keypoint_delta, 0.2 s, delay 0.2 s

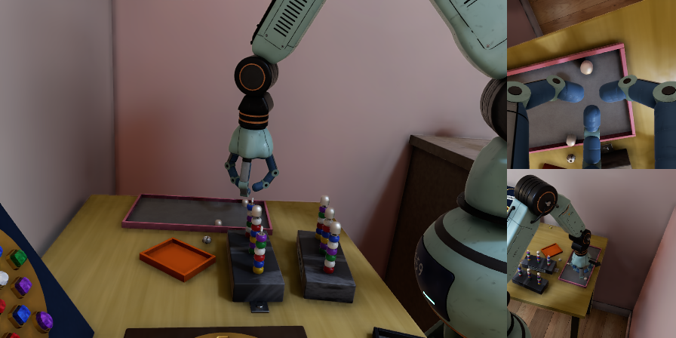R 12 282 761, 1 99 12, 76 7 -64, 19, tips 0 -17 133, 15 9 133, -15 9 133. Base. Camera 1150, 3 29 96, 100 -9 0

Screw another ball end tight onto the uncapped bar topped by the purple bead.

R500517517496499500500499505t500500500i500500500m500500500 B500500500
